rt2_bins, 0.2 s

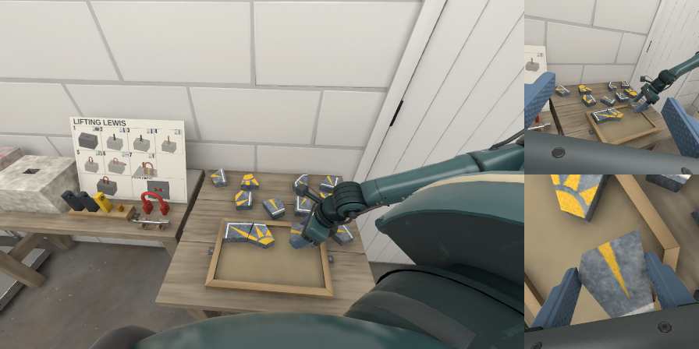R 324 -313 846, 33 21 -92, 53 -85 0, 65. L 343 265 1223, 36 -93 -9, -93 -37 3, 110. Base. Head -32 42. Camera 100 -44 1374, 63 -39 -67, -53 -85 0

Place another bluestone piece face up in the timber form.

0 109 135 124 128 127 150 126 128 128 128 128 128 128 0 128 128 128 128 128
